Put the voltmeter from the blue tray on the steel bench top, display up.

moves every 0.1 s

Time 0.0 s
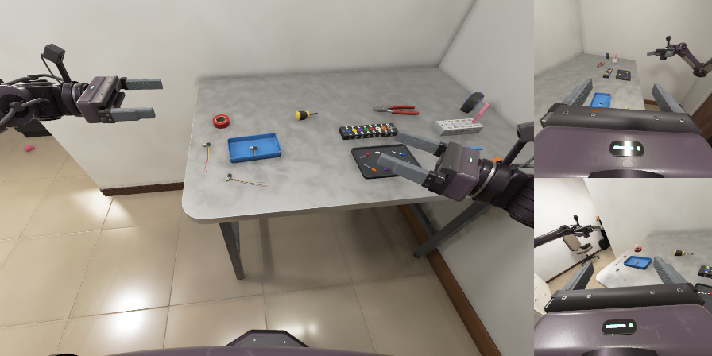C550 R557575330422507562562521576110e611601217 L441569363598507516516496401110e375558266

R500499499 L500499499500500500460
L503501500499498501460
L509504501498496502460
L515508503495493504500
L520512506493489507500
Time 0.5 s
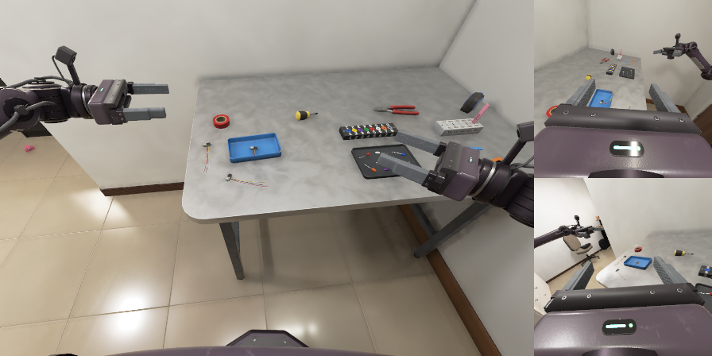C550 R557575330422507562562521576110e611601217 L446572364596513524525492403092e375559264

L524514507492487508460
L525515508492486508460
L524516508492486508472
L524517508491486509500
L524517508491486509500
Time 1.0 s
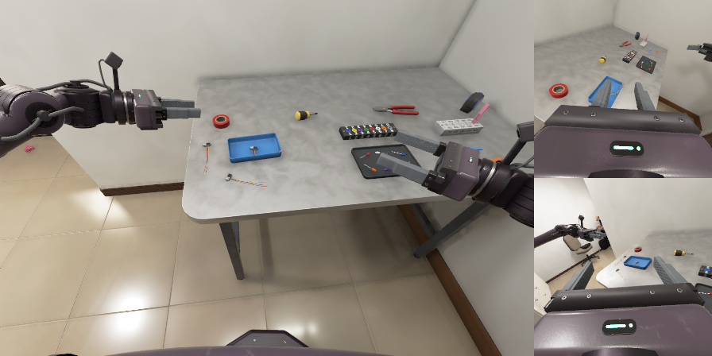C550 R557575330422507562562521576110e611601218 L460582369584533544551483416042e375559265

L523517507491487508500
L522517507491487508500
L522518508492486509500
L521519508492486509500
L521519508491486508500
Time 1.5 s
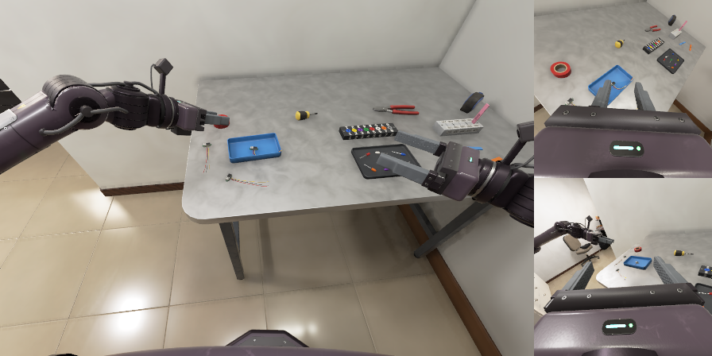C550 R557575330422507562562521576110e611601218 L471591374566552555571480433042e380560275

L520519508491486508500
L519519508492486508500
L518520508492486509500
L517521509491486509500
L516522509491486508500
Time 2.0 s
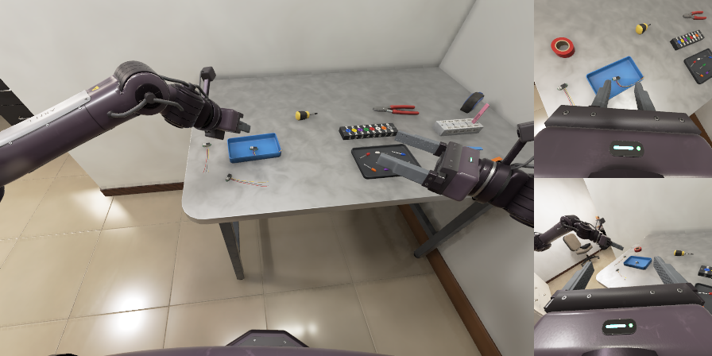C550 R557575330422507562562521576110e611601217 L482604380538572559591484461042e395560292

L514523509491487508500
L512523509492487508500
L510524509492487508500e543495523
L507522509492488507500
L504519508493489507500
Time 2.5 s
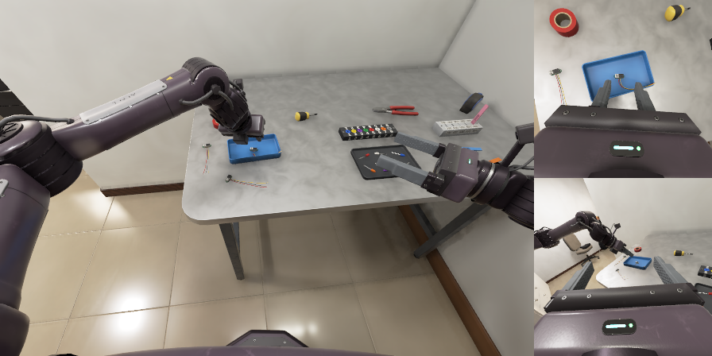C550 R557576330422507562562521576110e610601217 L488617385515583553598493483042e416559305

L501518506494491506500
L500513505496493504500
L499509503497495503500
L499506501498496502500
L499503500
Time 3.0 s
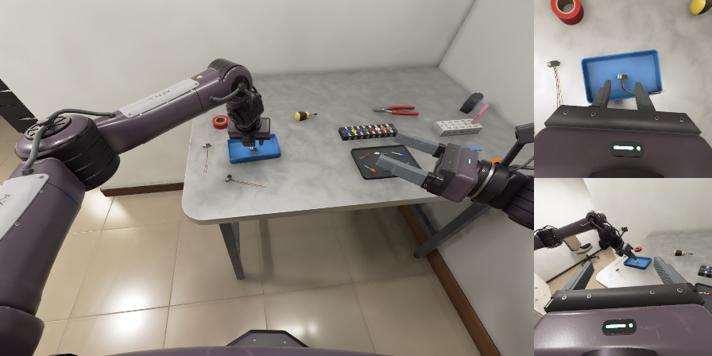C551 R556576330422507562562521576110e610601217 L489625388502588547600500497042e429560309

hold
L498499499
hold
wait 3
L498498499
hold
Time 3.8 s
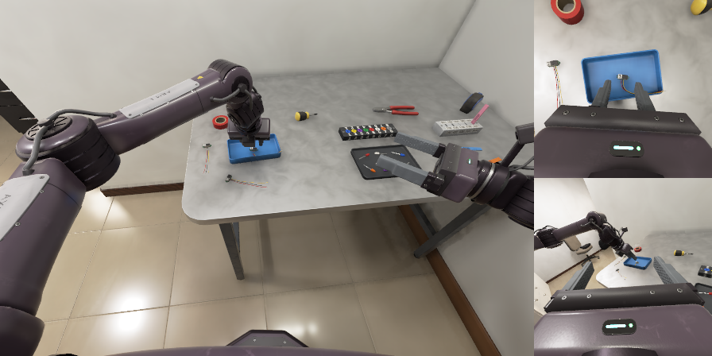C550 R556576330422507562562521576110e610601217 L488625388502588547600500497042e429560309

L499499498
hold
hold
L499503501
L499507504
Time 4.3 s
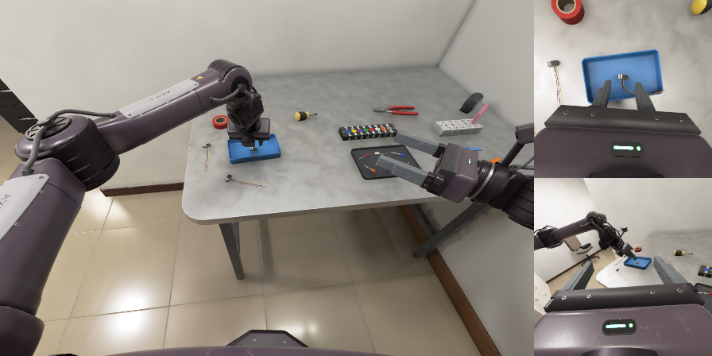C550 R556576330422507562562521576110e610601217 L488625388502588547600500497042e429560309

L500512506500501500500
L501515507
L500515507500501500500
L499512506
L499509505
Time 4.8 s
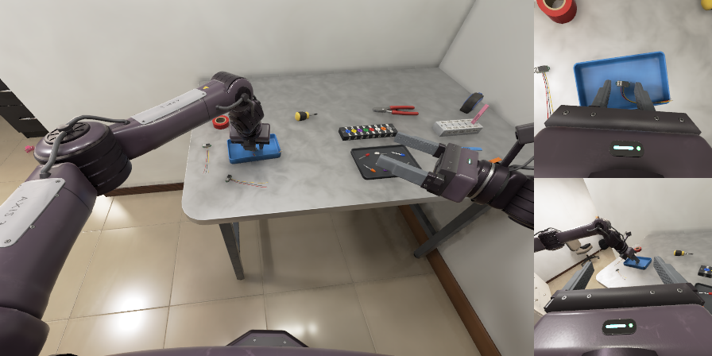C551 R556576330422507562562521576110e610601217 L489633392502588547600500496042e433563309

L500507503
L500505502
L499503501
hold
hold
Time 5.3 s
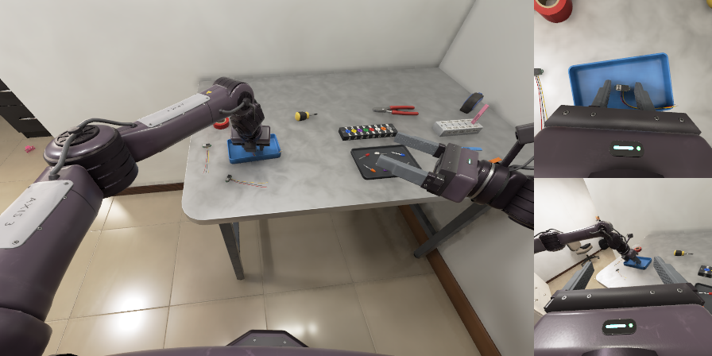C551 R556576330422507562562521576110e610601217 L489636394502588547600500496042e435564309

L499499499500500500475
hold
hold
hold
hold
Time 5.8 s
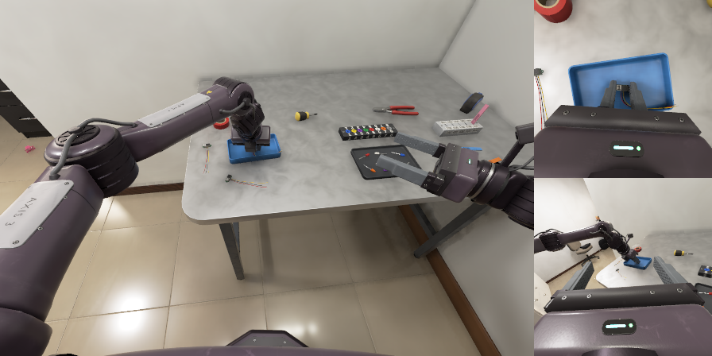C551 R556576330422507562562521576110e610601217 L489636394502588547600500496024e435564309

hold
hold
L499495498
L499490498500500500493
L499482499500500500504
L500476498
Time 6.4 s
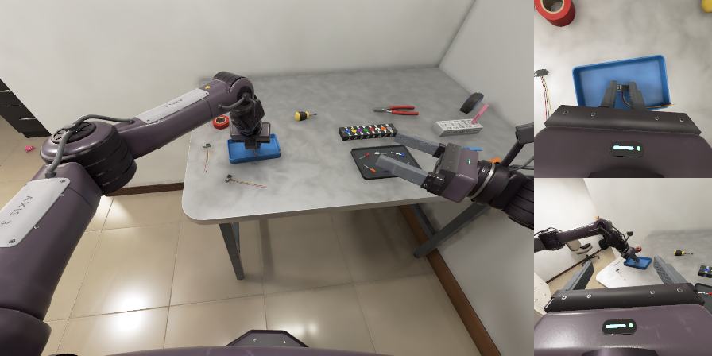C551 R556576330422507562562521576110e610601217 L489632394502588547600500496022e435562309

L501471497
L501470496
L501476496
L502485496
L501493497
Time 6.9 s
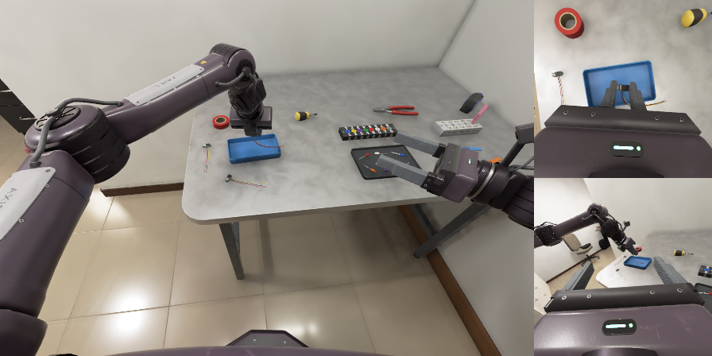C550 R556576330422507562562521576110e610601217 L490619393502588547600500495022e434556310

hold
hold
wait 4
L498500498
hold
L499499499
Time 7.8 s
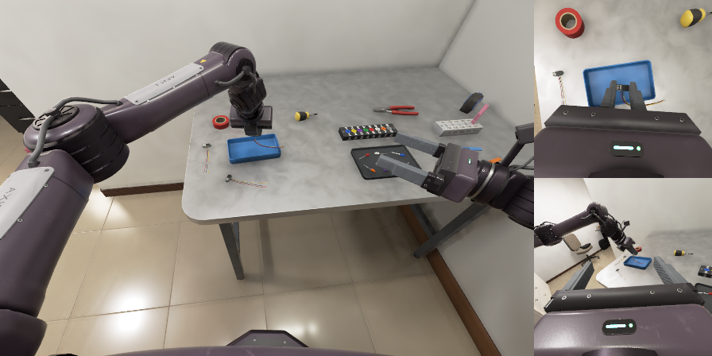C550 R556576330422507562562521576110e610601217 L490618392502588547600500495022e434556310

hold
L502497496501501500500
L506495491500502500500
L513493482500504500500
L523493472500508500500
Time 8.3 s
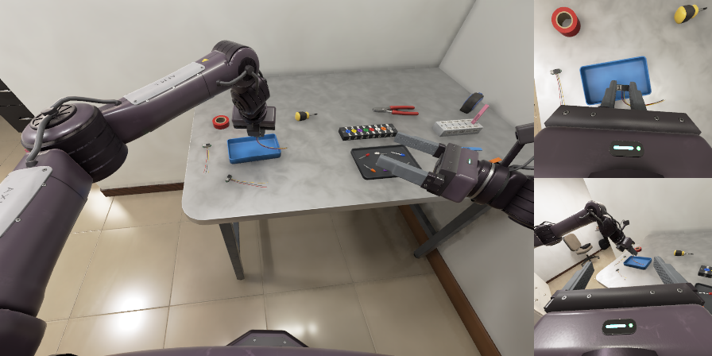C551 R556576330422507562562521576110e610601217 L492617390503588547600500493022e433556309

L528497466499512500500
L529503466499513500500
L527510469499512499500
L522517475499511499500
L515522482499509500500
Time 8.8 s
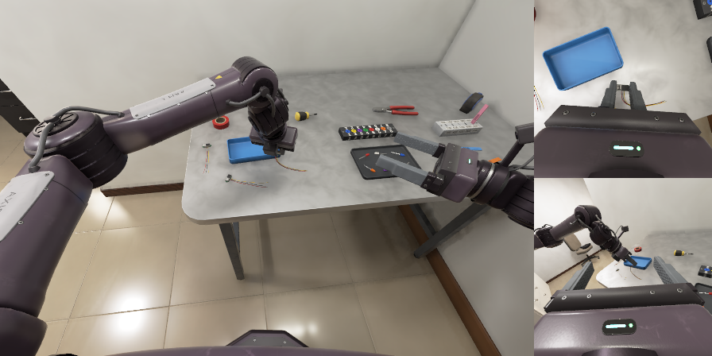C550 R556576330422507562562521576110e610601217 L509621372514589544595500470022e432559309

L509524488500506500500
L505524492500503500500
L501521496
L500518498
L499514499
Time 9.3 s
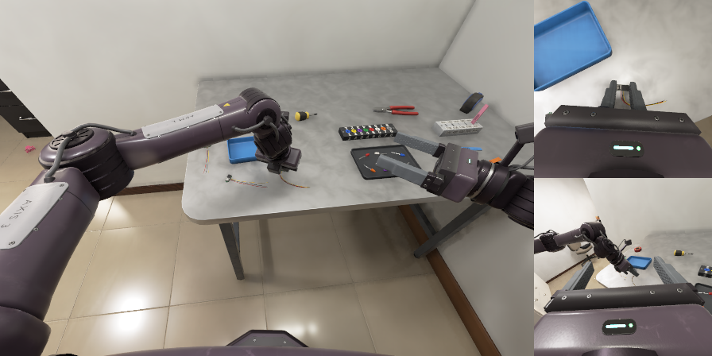C550 R556576330422507562562521576110e610601217 L512633368516589543593500465022e433565308

L499510499
L499506499
L499503499
L499501499
hold
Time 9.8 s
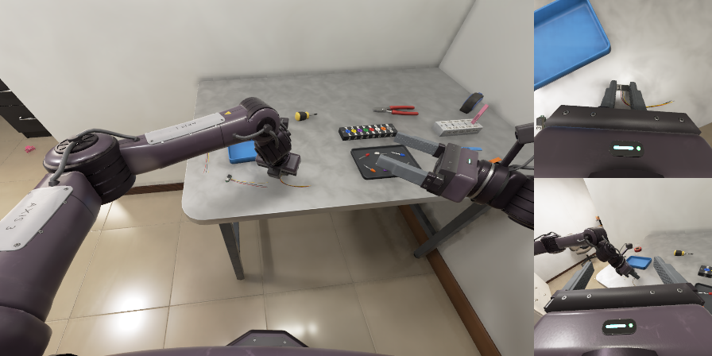C550 R556576330422507562562521576110e610601217 L512637368516589543594500465022e433567308

hold
hold
hold
L499500499500501500520
hold
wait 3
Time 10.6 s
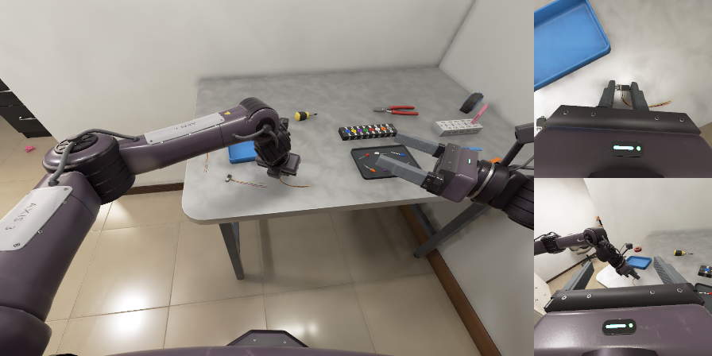C550 R556576330422507562562521576110e610601217 L512637368516589542593500464035e433567308

hold
hold
hold
L499496499
L499491499
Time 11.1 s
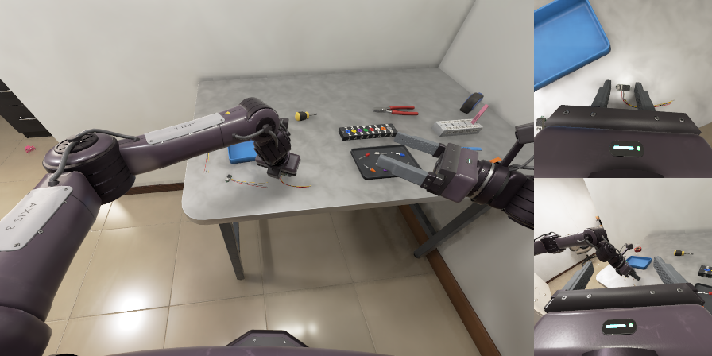C550 R556576330422507562562521576110e610601217 L512637368516589542593500464042e433567308

L498484497
L497475494
L496468489
L494463485e492478502
L493462482e491467502
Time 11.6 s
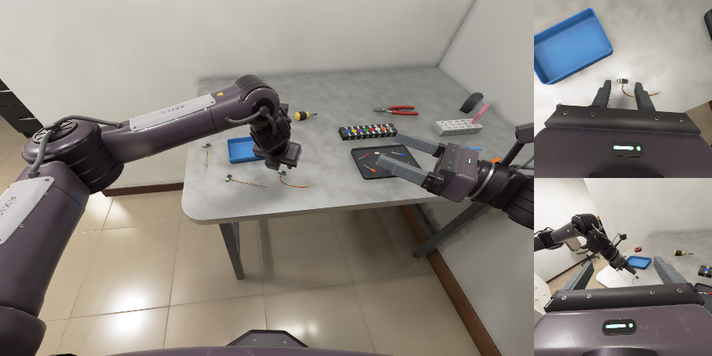C550 R556575330422507562562522576110e610601217 L510624365517589543593500464042e429560309

L492466481e492464500
L493473484e493471498
L495483489e496481498
R499500499 L496491493e499489499
Le499494499
